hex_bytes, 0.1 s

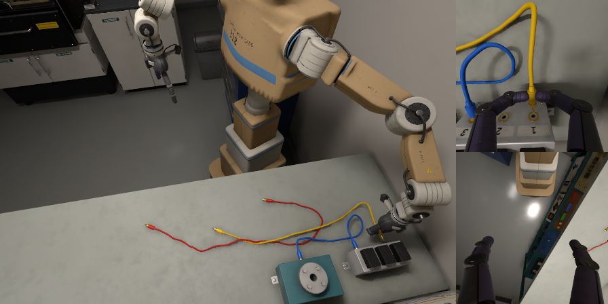R -242 610 698, 0 100 0, 52 0 -86, 126, tips 0 -74 146, 0 74 147. L 513 903 251, 1 100 -5, 99 0 17, 7, tips 0 12 129, 0 -11 130. Base. Camera 941, -2 83 56, 100 3 0

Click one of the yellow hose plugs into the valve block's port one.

8008008008008008000008008008008008008007DE800800800800800FFF800800800800800800800800800
